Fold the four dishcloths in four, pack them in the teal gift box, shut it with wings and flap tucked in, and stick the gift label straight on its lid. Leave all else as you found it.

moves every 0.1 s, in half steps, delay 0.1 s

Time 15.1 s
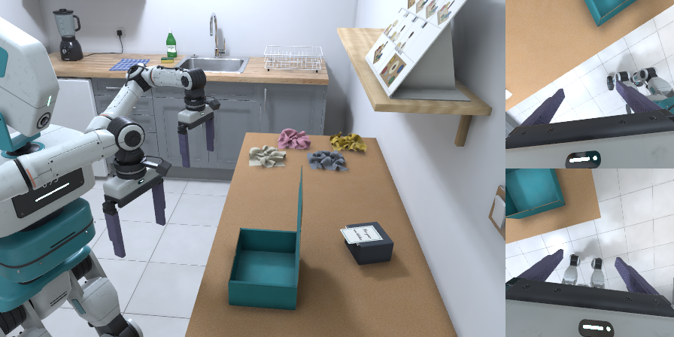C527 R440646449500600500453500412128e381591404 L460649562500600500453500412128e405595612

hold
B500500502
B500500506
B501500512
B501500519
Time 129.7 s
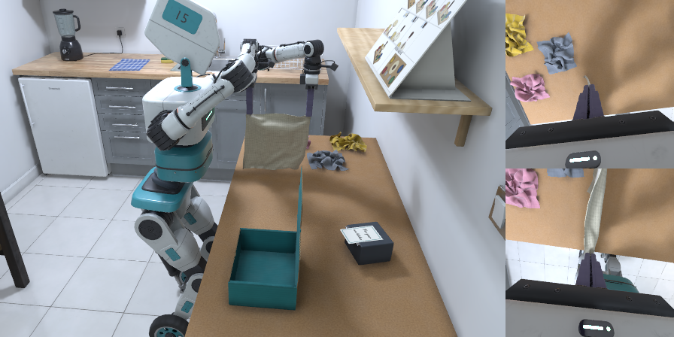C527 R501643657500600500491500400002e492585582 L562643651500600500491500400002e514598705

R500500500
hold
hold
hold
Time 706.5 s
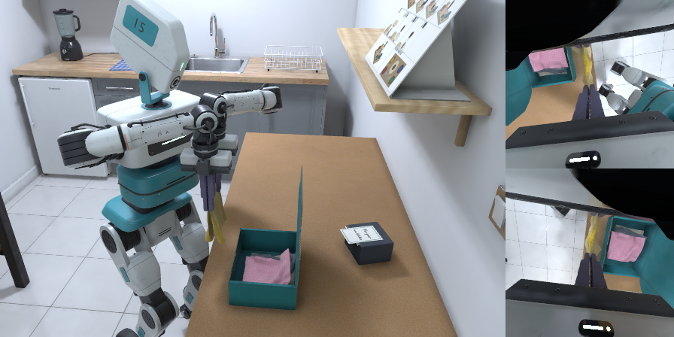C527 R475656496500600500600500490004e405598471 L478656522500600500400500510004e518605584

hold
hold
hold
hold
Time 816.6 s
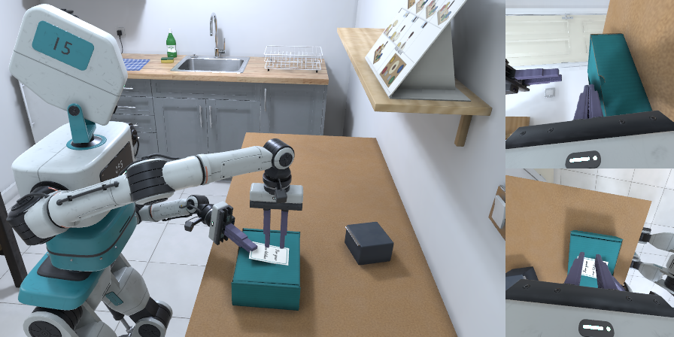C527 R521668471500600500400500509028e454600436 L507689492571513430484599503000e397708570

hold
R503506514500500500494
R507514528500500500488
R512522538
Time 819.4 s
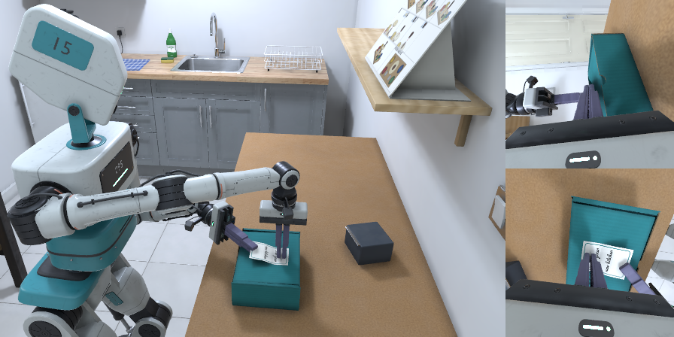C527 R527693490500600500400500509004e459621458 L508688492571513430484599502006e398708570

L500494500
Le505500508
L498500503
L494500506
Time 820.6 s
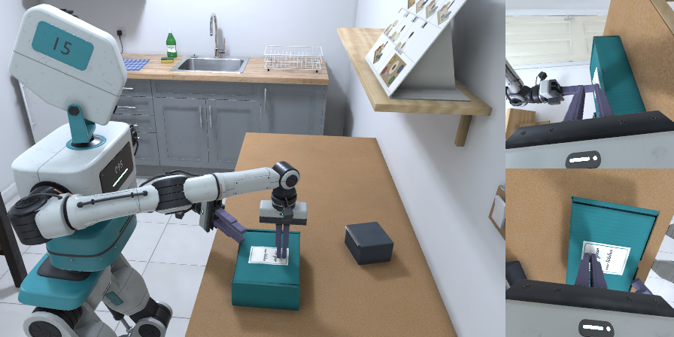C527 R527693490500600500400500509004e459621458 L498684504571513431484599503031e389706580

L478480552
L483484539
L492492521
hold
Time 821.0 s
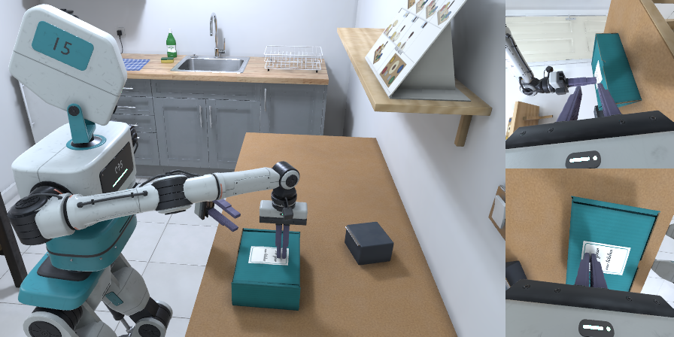C527 R527693490500600500400500509004e459621458 L493680515571513431484599503040e385702592

L503500499
hold
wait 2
L502502501
L503502502
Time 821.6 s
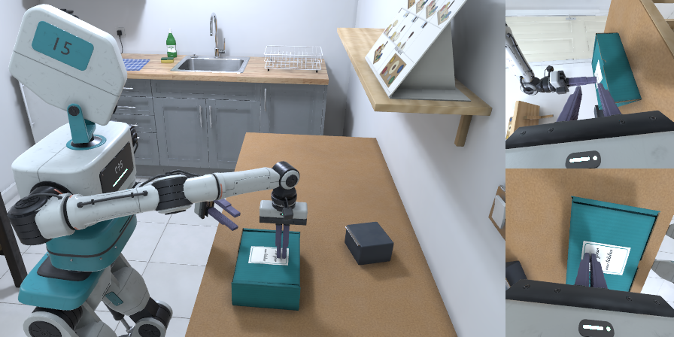C527 R527693490500600500400500509004e459621458 L493680515571513431485599503040e385702593

hold
hold
hold
R497496501
R494488501
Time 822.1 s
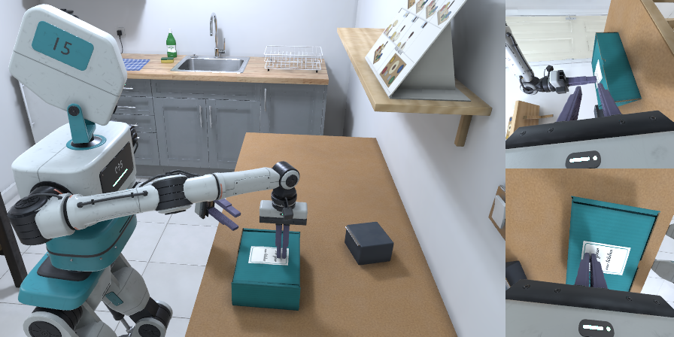C527 R527693490500600500400500509004e459621458 L494680515571513431485599503040e385702593

R483484501
R468486502
R463496503
R463506503
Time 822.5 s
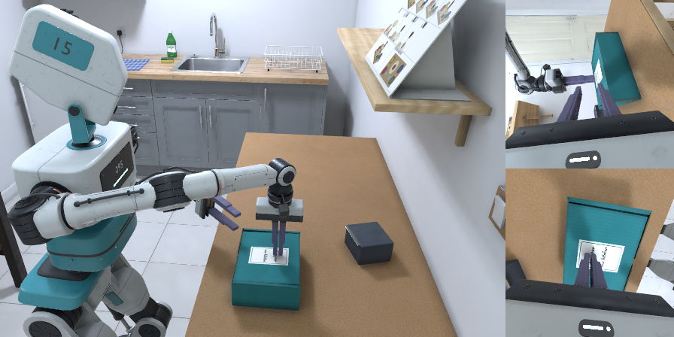C527 R523690491500600500400500509005e459615452 L494680515571513431484599503040e385702593

R476514501
R490516501
R497514501
R500510500
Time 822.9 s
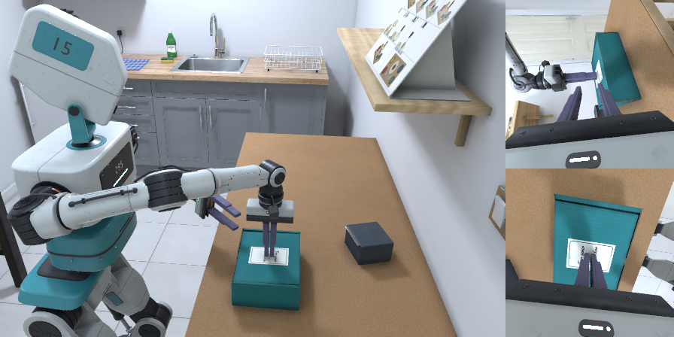C527 R518692491500600500400500509005e459612447 L494680515571513431484599503040e385702593

hold
hold
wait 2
R498498499
R496488500
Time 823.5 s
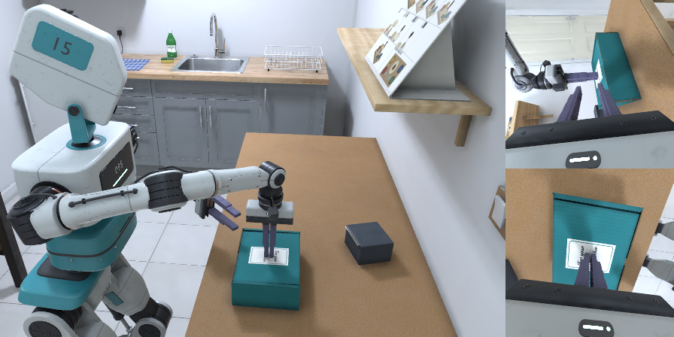C527 R518693491500600500400500509004e459612447 L494680515571513431484599503040e385702593

R481484500
R467486503
R460496504
R463506503
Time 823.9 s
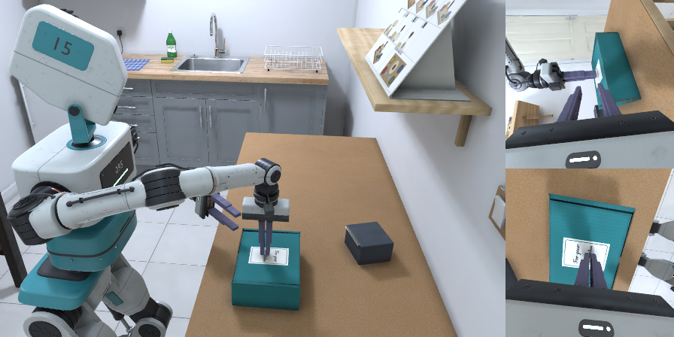C527 R514690491500600500400500509005e458608444 L494680515571513431484599503040e385702593

R476512501
R490516501
R497514501
R500510500
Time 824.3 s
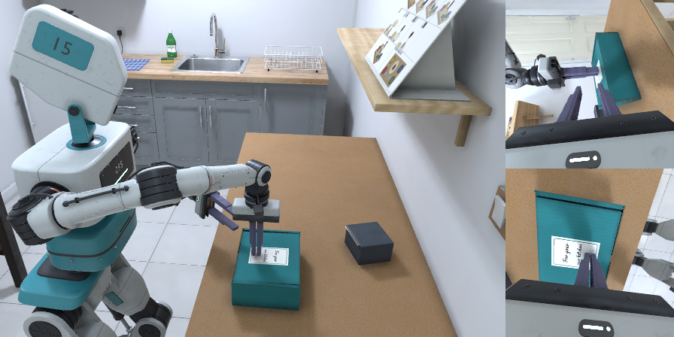C527 R509693492500600500400500509005e457606441 L494680515571513431484599503040e385702593

R500506500
hold
hold
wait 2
R500496500500500500516 L501494510500500500510
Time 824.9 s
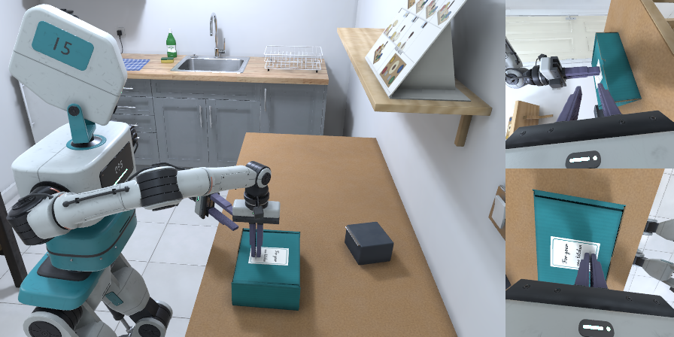C527 R509693492500600500400500509004e457606441 L494680515571513431484599503040e385702593

R503484502500500500540 L503488523500500500520
R518478509500500500540 L501482533
R530482516500500500540 L501478540500502500516
R539492521500500500540 L504476547
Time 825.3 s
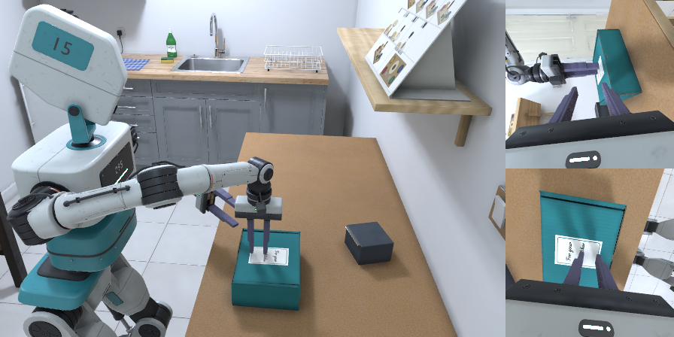C527 R511690493500600500400500509040e457606442 L494677520571513430484599503069e385700597

R540498520499500497523 L505474553500500500510
R528504515 L504472554e499468551
R516510508 L503472553500500500510e497464550
R508516502 L504472551e495466542
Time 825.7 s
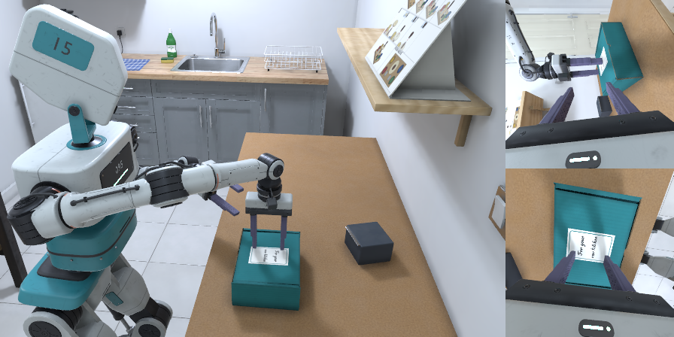C527 R518690497501600500400501509071e458611451 L495672532570514430484599503089e386694608

R503516499 L505474550500498500510e494470534
R500514500 L503478544
R500512500 L502480539500500500510
R500508500 L503484530
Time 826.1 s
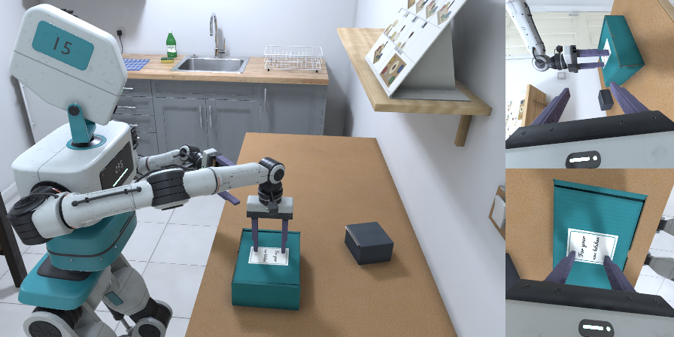C527 R519693497501600500400501509071e459614452 L495666542570514430484599503109e384687616

L504490521
L503496511
R500506500
R498498499
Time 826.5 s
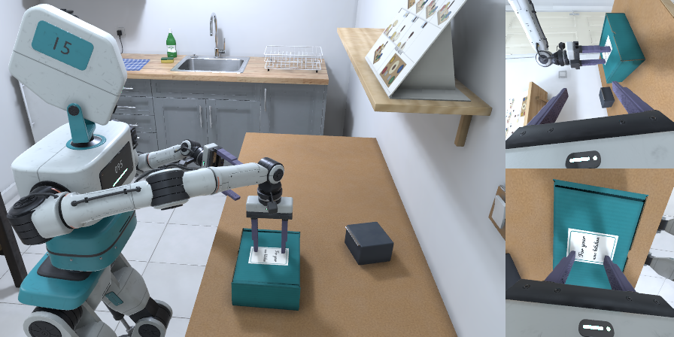C527 R519693497502600500400502509070e459613451 L495664546570514430484599503110e384685618

R499488494
R497484477
R496486460
R495496450
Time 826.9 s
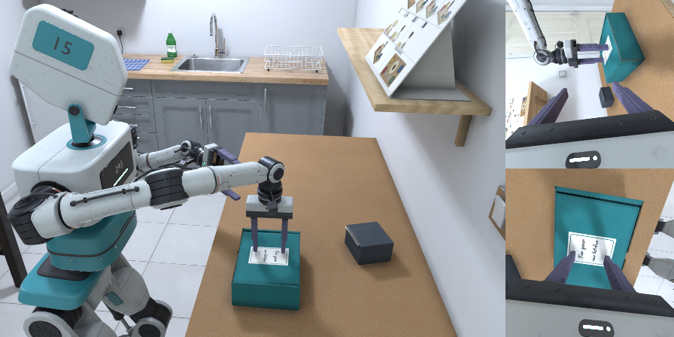C527 R518691493502600500400502509071e459612449 L495664546570514430484599503110e384685618

R496506453
R497512470
R498514487
R499514497
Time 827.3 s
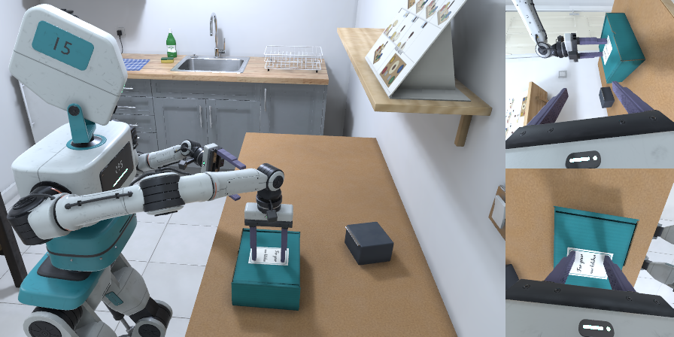C527 R517692485501600500400501509071e458610441 L495664546570514430484599503110e384685618

R501510498
R500508500
hold
hold
R500506500
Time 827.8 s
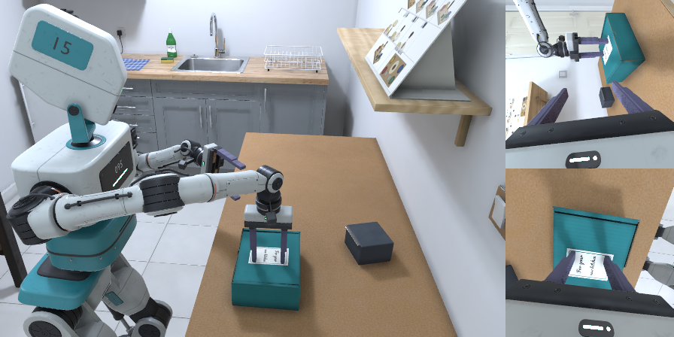C527 R518693485502600500400502509070e458610440 L495664546570514430484599503110e384685618

R499496497501500503500
R499482497
R498464496501500503500
R496452495499500502508
R491450488499500502500
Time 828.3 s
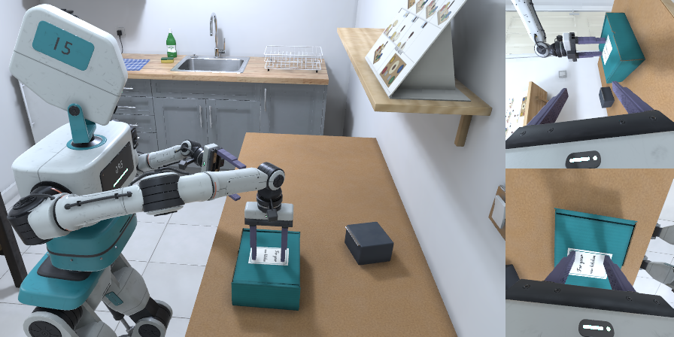C527 R517689485501600500400501509071e458609440 L496664546570514430484599503110e384685618

R485450479499500502516
R475446468
R468440460500500500514
R463440454
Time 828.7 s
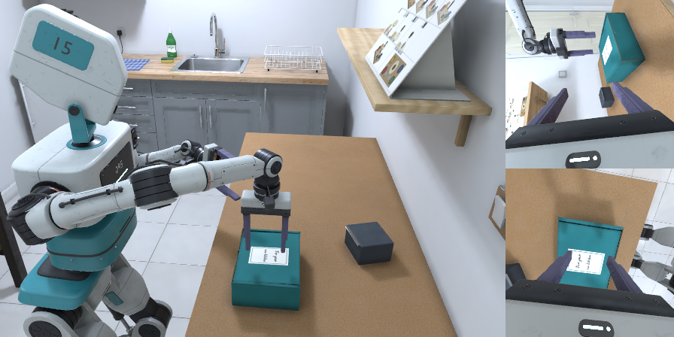C527 R514678480500600499400500509087e455602434 L496664546570514430484599503110e384685618

R460442450502500501508e465456446
R462448451
R466454456499500502508
R472464466
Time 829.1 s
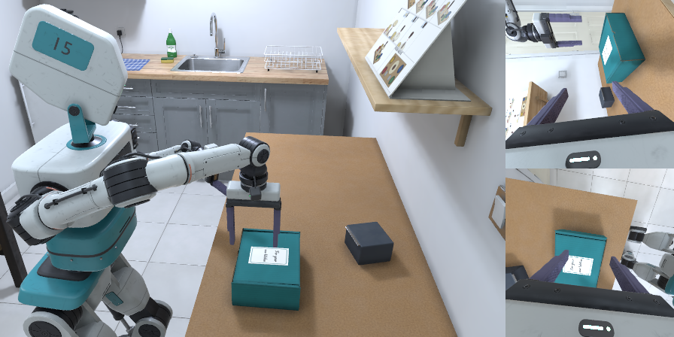C527 R506665470501600500400501509103e447592422 L495664546570514430484599503110e384685618

R478474475
R488488485
hold
R500500500
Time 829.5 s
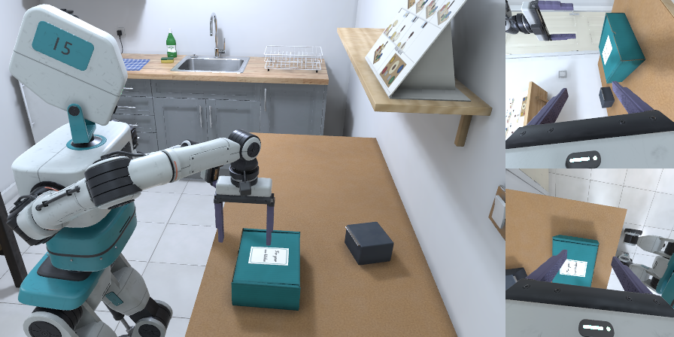C527 R501659464500600500400500509111e443589416 L495664546570514430484599503110e384685618

hold
hold
hold
hold
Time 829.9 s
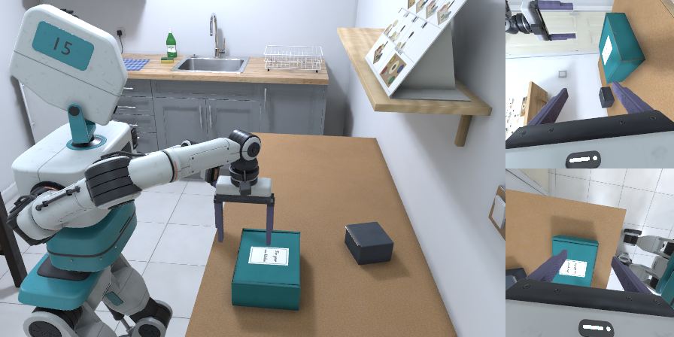C527 R501659464500600500400500509111e443589416 L495664546570514430484599503110e384685618

hold
hold
hold
hold
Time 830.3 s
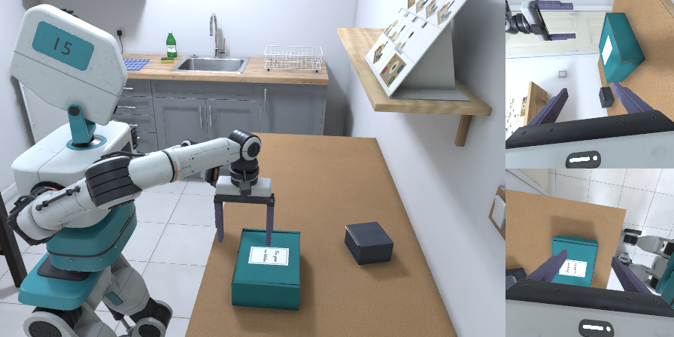C527 R501659464500600500400500509111e443589416 L496664546570514430484599503110e384685618

hold
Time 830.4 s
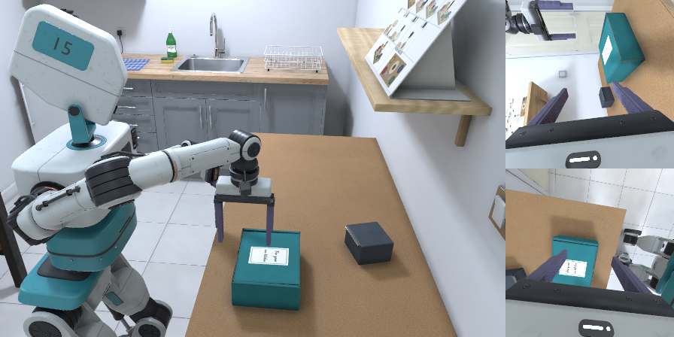C527 R501659464500600500400500509111e443589416 L496664546570514430484599503110e384685618

hold
hold
hold
hold
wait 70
done
